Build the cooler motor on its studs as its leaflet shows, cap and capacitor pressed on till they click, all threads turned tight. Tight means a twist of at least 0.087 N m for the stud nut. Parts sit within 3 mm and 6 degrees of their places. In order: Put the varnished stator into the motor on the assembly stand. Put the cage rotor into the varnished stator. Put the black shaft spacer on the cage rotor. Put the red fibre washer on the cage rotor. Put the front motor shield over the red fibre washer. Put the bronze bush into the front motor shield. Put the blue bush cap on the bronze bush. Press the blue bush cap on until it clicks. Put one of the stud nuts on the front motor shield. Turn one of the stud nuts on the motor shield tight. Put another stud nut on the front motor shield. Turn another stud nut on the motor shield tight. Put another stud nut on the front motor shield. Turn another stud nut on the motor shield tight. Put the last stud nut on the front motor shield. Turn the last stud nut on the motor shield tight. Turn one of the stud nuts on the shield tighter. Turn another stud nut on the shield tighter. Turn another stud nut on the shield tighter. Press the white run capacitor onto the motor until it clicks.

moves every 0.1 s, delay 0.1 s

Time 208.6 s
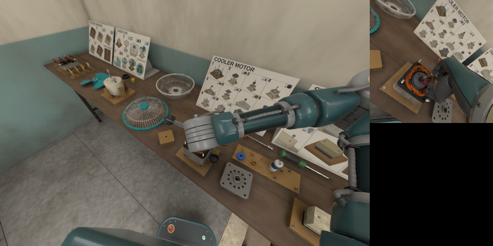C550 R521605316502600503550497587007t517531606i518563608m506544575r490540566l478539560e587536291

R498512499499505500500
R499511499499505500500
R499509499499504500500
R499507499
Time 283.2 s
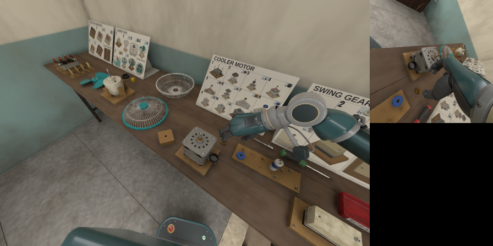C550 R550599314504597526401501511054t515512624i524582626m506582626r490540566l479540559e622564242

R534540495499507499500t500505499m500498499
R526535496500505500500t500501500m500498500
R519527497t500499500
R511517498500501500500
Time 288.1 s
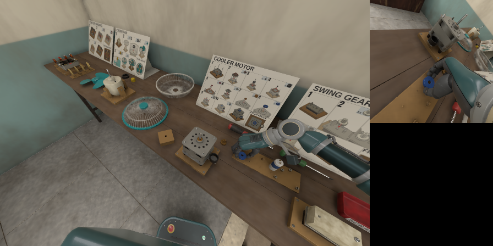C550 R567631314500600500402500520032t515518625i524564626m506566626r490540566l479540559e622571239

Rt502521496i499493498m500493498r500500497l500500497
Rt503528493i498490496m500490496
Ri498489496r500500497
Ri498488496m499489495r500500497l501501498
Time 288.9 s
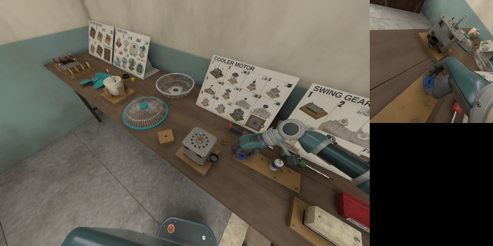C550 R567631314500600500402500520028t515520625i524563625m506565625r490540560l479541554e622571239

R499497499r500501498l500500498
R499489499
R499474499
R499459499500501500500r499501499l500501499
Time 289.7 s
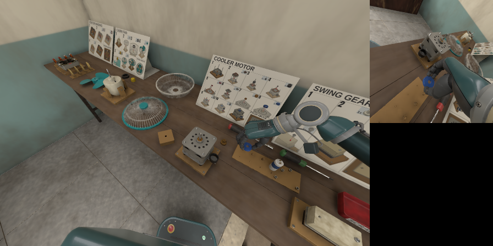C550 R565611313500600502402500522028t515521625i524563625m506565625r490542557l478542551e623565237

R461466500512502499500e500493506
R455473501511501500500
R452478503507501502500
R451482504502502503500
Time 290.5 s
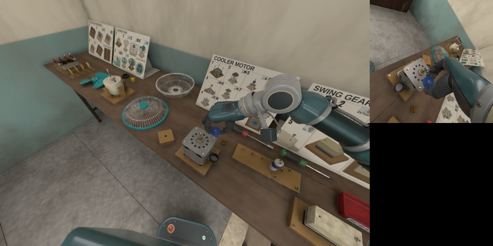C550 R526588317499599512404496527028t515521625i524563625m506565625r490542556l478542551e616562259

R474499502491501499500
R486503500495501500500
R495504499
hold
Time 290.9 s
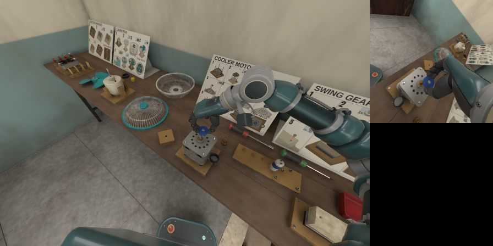C550 R518588318500600501404500529028t515521625i524563625m506565625r490542556l478542551e608562272

R499500500500500500500
hold
hold
hold
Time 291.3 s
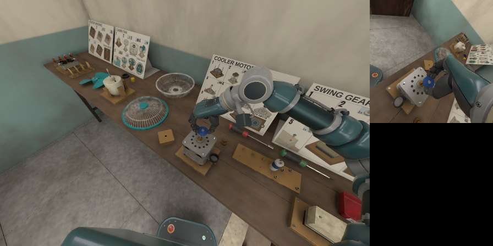C550 R518589318500600500404500529028t515521625i524563625m506565625r490542556l478542551e608562272

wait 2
R498505499e500499499
R498511499
R499517499
R499521499
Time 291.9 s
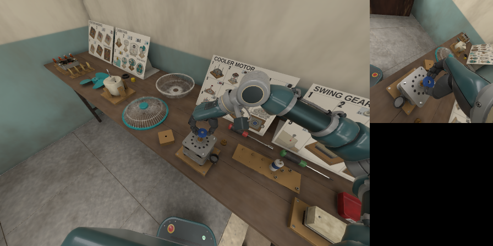C550 R517592318500600500404500529028t515521625i524563625m506565625r490542556l478542551e608563272

R499523499
R499527499
R499519500t501515495i499493498m500493498r500501500
R499507499t500506498i500496500m500495500
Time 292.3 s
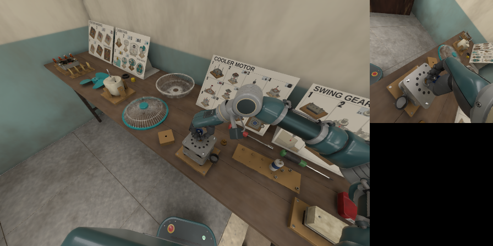C550 R517602318500600500404500529000t517541620i522552622m506557622r490542556l478542551e608567270

Rm500495499
R499502499t499506499i499497500m500493498
Rt499508498i499496499m500492497
Rt499509497
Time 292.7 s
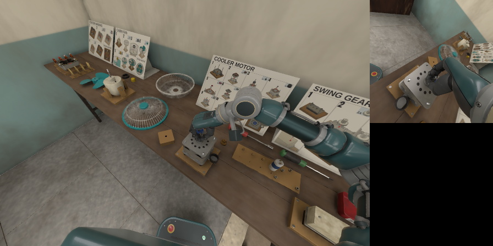C550 R517602318500600501404499529000t518541621i522550623m506555623r490543556l478542551e608568270

Rt499508497i500497499m499494498
Rt500503499i500499500m500498499
Rt500499500i500501500m500501500
Ri500501500m500502500
Rt499498500i500503500m500503500
Rt499497500i500504500m500503500
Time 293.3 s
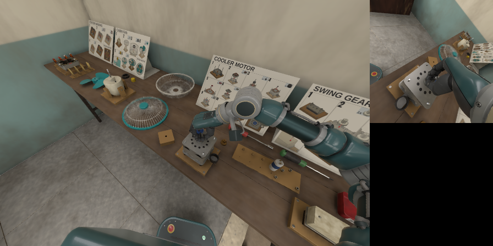C550 R517602318500600501404499529000t518540621i522550623m506557623r490543556l478542551e608568270

Rt499492501i500510501m500507501r500499501l500499501
Rt498481503i501522502m500515502r500500503l500498504
Rt497476503i501526502m500519502r500500504l500499503
Ri501525501m501518502r500499503l501498503
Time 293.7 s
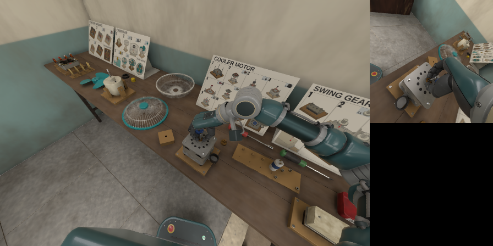C550 R517602318500600501404499529022t517528623i523564624m506566624r490543558l478540554e608568270

Rt499495501i500508501m500507501r500497504l501499504
Rt500502501i500497501m500498501r500498504
Rt500504500i500493501m500495500r500498503l500501503
Rr500500502l500500502
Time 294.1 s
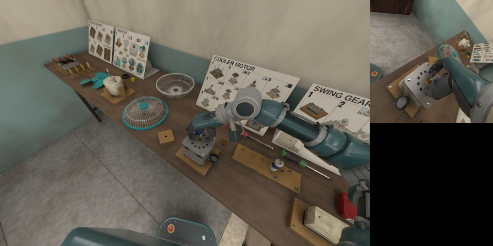C550 R517603318500600500404500529043t515518625i523577625m506576626r490540563l479539558e608569270

Rt500501500r500500502
hold
R498499499
R498497499
R499495499
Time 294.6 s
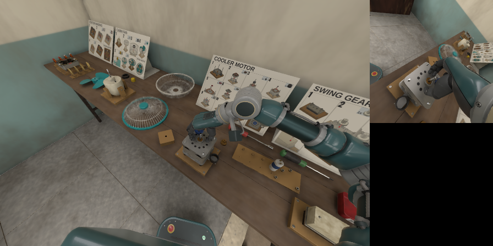C550 R517603318500600500404500529039t515520625i523574625m506574625r490540566l479539560e608568270

R499493500
R499491500
hold
R498497499
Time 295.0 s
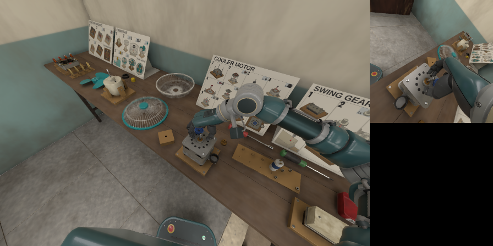C550 R517600318500600501404500529039t515520625i523574625m506574625r490540566l479539560e608567270

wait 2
R499500499
hold
R499501499
R500501499
hold
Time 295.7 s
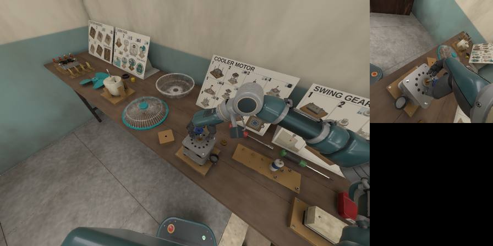C550 R517600318500600500404500529039t515520625i523574625m506574625r490540566l479539560e608567271

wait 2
Rt500506500i500494500m500495500
Rt500511500i500489500m500489500
Rt500509500i500491500m500491500
Rt500506499i500497499m500497499
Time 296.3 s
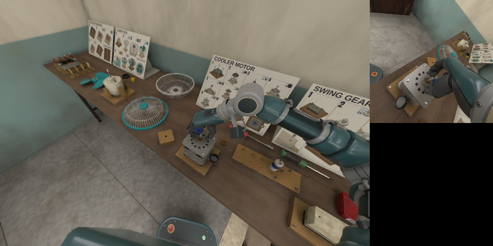C550 R518600318500600500404500529033t515523625i523571626m506571625r490540566l479539560e608567270

Rt500501500i500498500m500498500
Rt500501500i500498500
Rt501509498i500494499m500495499r500501499l500501498
Rt500502500i500498500m500497500r500500501l501500500
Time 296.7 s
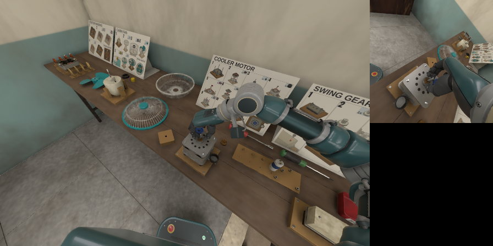C550 R518600318500600500404500529018t515530624i523563625m506564625r490540566l479539559e608567270

Rt500506498i500497499m500497499r499500500l501500500
Rt499497501i500501501m500500501r500500501l500500501
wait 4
R498502499
R498504499
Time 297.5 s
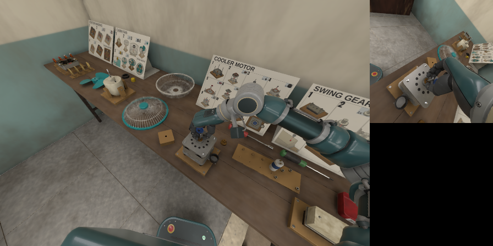C550 R518600318500600500404500529014t515532624i523561626m506561625r490540566l479539560e608567270

R499505499
R499504499
R499504499
R499503499
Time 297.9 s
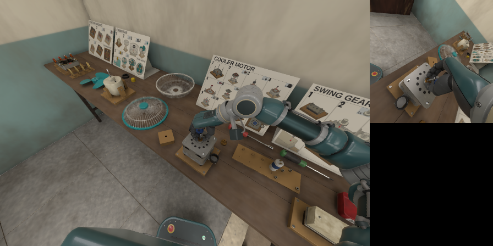C550 R518602318500600500404500529014t515532624i523561626m506561625r490540566l479539560e608568270

R499504500
R499505500m500501500
hold
hold
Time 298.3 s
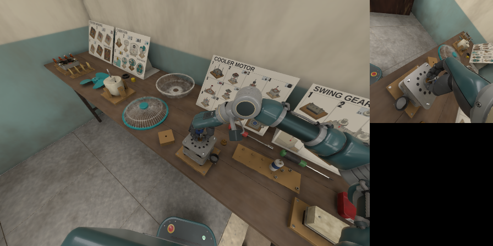C550 R517602318499600501404499529013t515532624i523561626m506560624r490540566l479539560e608569270

R500504499499500499500m500502502
Rm500503502
hold
Rm500503502
Ri500501499m500504503
R500506499
R500509499
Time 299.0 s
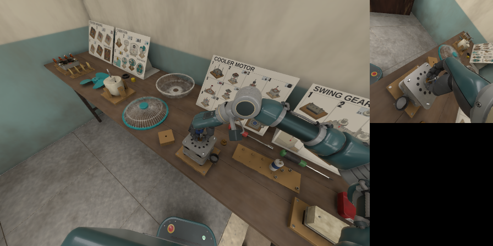C550 R517602318499600501404499529013t515532624i523561625m506560624r490540566l479539560e608569270

Ri500500501m500504504
Rm500505504
Rt501503499m500502502
Rt501508498i500497499m500499500r500500498l500500498
Rr500500497l501500497
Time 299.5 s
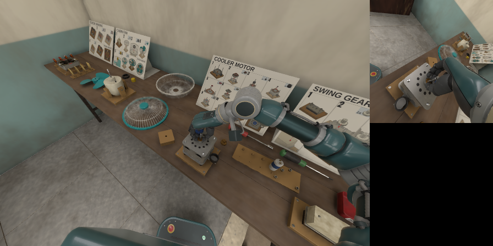C550 R517602319499600501404499529013t515533624i523562626m506560624r490540566l479539559e608569271

Rt501506499i500499499
Rm500500501r500500498
R500504499t500502500i500502500m500501501
R500497499t500497500i500504500m500505501r500500502l500500502
R499485499t500493501i500505501m500506502
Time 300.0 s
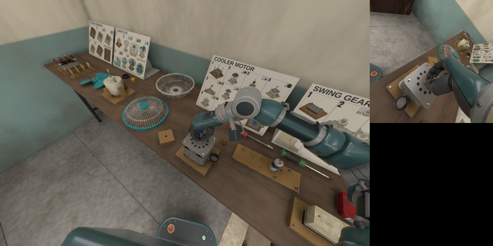C550 R517602318500600501404500529010t515535624i524561625m506560624r491540563l479539557e608569271

R499472499t500492501m500506502e501484504
R499470498m500503501r500500502l500500502
R499475499t500498500i500501500l500500501
R498483499
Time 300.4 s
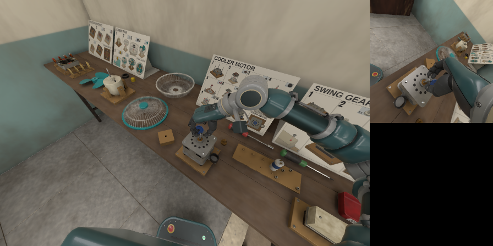C550 R518593318500600500404500529023t515528625i524566626m506566626r491540565l479539559e608563272

R498490500
R499496499
R499499499
hold
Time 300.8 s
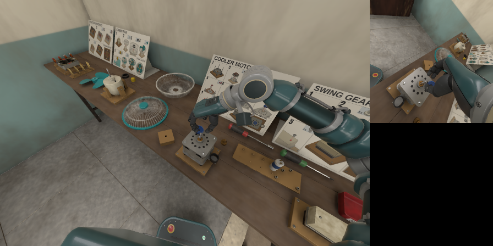C550 R518588318500600500404500529024t515528624i524566626m506566626r491540566l479539560e608561273

hold
R500495506
R501491514
R501492522
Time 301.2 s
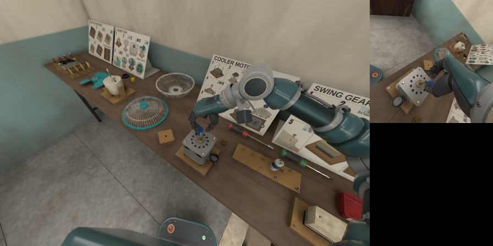C550 R518587320500600500404500529024t515528624i524566626m506566626r491540566l479539560e607561273

R501496526
R502499528
R502499527
R501499520
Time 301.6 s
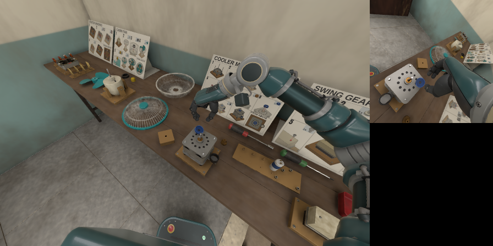C550 R519585331500600500404500529024t515528624i524566626m506566626r491540566l479539560e604560277

R500499512
R500500505
hold
hold
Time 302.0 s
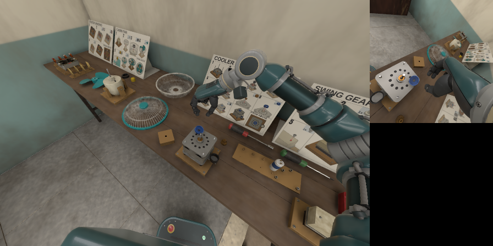C550 R520585336500600500404500529024t515528624i524566626m506566626r491540566l479539560e601560280

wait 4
Rt500499500i500502500m500499499
Rt500490502i499512502m499492494
Rt500477502i497526502m499479476
Rt500467499i494532499m500478461
Rt500470497i493526496m501487460
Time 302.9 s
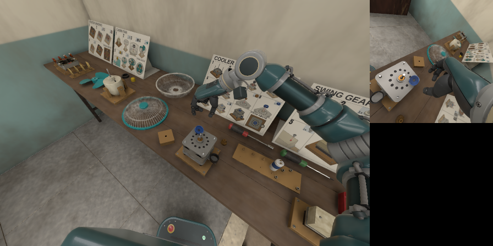C550 R520585336500600500404500529040t515512627i522586628m505550609r491540566l479539560e601560280

Rm501498478
Rm501500491
Ri499502499m500501495
hold
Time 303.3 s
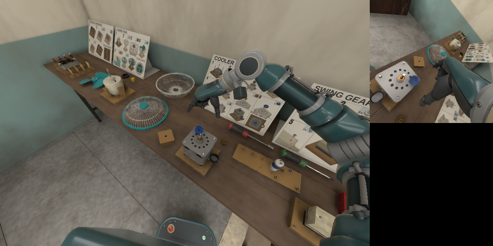C550 R520585336500600500404500529071t515488623i516605624m506543578r491540566l479539560e601560280

hold
R497499499498508497500t500510502i500490502e499491502
R495499499495517493500t500515501i500484502
R492499499494525489500t500515501i500483501
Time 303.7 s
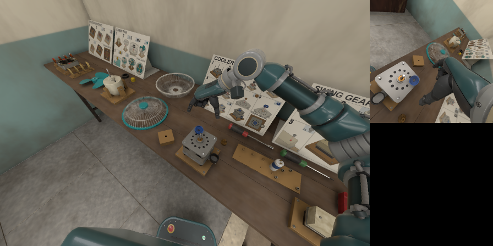C550 R520585336503600498407503537064t515493624i515600625m506544574r491540566l479539560e601559280

R491499500494529486500t500511500i500488500
R492499501495531484500t500511500i500488500
R492499500496531483500t500506500i500495500
R492499499498530482500t500504500i500495500
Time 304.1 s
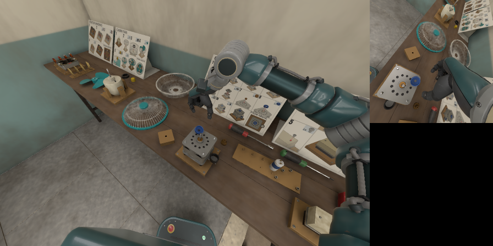C550 R518585336519597484433524570038t515509625i515582625m506544574r491540566l479539560e596550286

R492499500499529481500t500503500
R492500500500529479500t500503500
R491500500502528478500t500503500e456473519
R491501499503527478500t500503500i500496500r499500499e453464514
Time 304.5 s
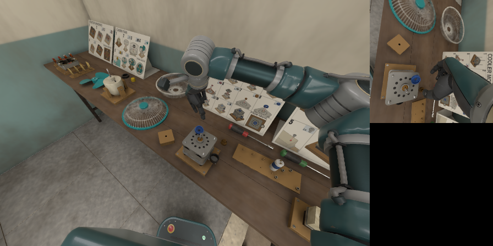C550 R515584335536589471478538590033t515513625i515579625m506544574r491540566l479539560e582540295

R492501499504527477500t500501500i499500500r499500500e447458509
R493502499505526476500t500501500e440459505
R493503500507524475500i500502500e440478506
R494505500508522474500e444502509
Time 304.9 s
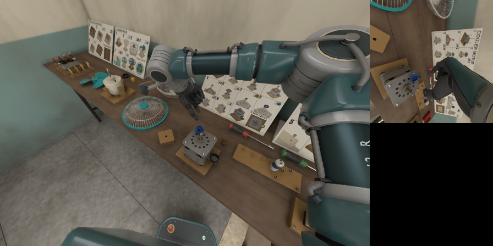C550 R513584335550576459526531591031t515515625i515578625m506544574r490540566l479539560e560523299

R494509499508521474500e440503505
R496516497508518476500e437497498
R498520496507515479500e443501495
R501524495505509487500
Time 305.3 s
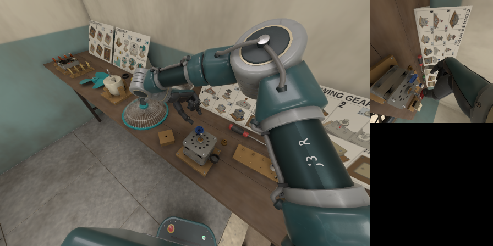C550 R512589334562561450559505581031t515515625i515579625m506544574r490540566l479539560e535522300

R503525496
R504521496
R503513497e505511504
hold
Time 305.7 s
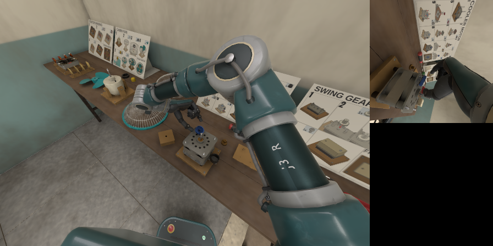C550 R513598333564557449563498577031t515515625i515579625m506544574r490540566l479539560e527527301

hold
R499500499
hold
R500500499
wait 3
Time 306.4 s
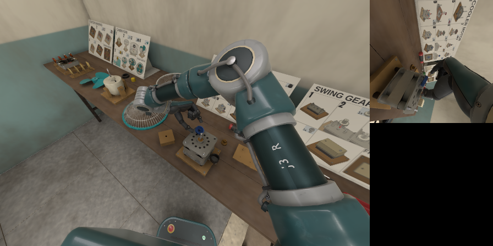C550 R514599333564557449563499577031t515515625i515579625m506544574r490540566l479539560e528529302

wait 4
R503501497t500502500i500498500
R506503496t500507499i500493499m500500499r500500499l500500499
R507505496t500502500i500498500m500499500r501500500l501500500
R507505496m500500501l501500500
R506504495m500500501l500500501e509504502
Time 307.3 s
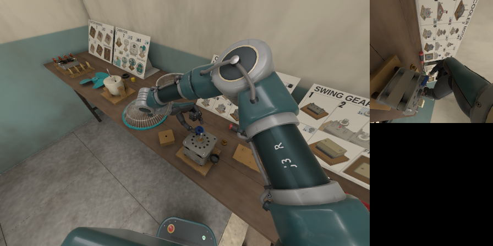C550 R515600332564557449563499577025t515519624i515575625m506544574r490540566l479539559e530529302

R506504495e508504502
R506504496t500499500r499500500e508505502
R506504496
R506504496
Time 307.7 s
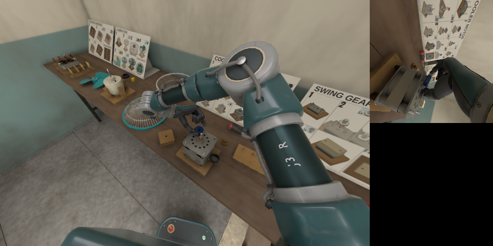C550 R518602331564557449563499577028t515517625i515577625m506543575r490540566l479539560e533530303

R506504496
R505504496
Rt501500500
hold
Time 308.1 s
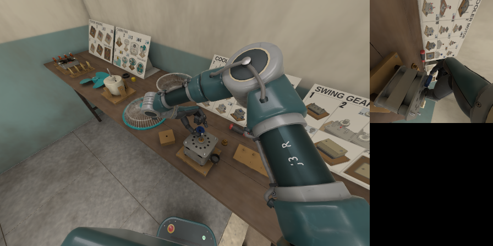C550 R520603330564558449564499577028t514517624i515577625m506543575r490540566l478539560e535531303

hold
hold
Rt503500501
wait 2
R501501498
R498499500t503500501
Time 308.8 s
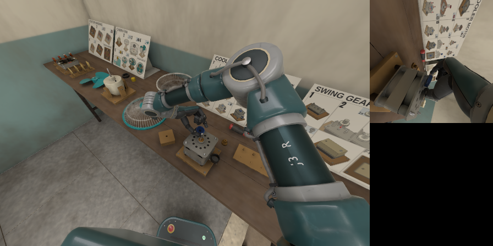C550 R520603330563557448564499577028t514517624i515577625m506543575r490540566l478539560e535531303

R498499500
Rt502500500
Rt499500499
R499499499
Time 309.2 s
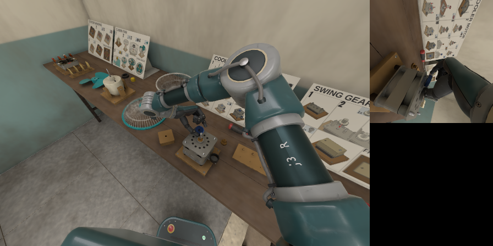C550 R519603330564557449563499577028t517517625i515577625m506543575r490540566l478539560e534531303

hold
Rt499500500
hold
R499500499
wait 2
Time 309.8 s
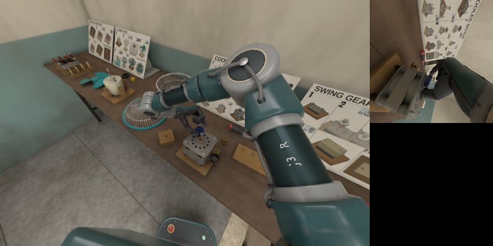C550 R518603330564557449563499577028t515517624i515577625m506543575r490540566l478539560e534531303

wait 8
R498501499t500502500i500498500
R496501500t500507499i500493499m500500498r500500499l501500498
R496501500t500502500i500498500m500500499r501500500l500500499
R498500499
Rm500500501r500500501l500500501
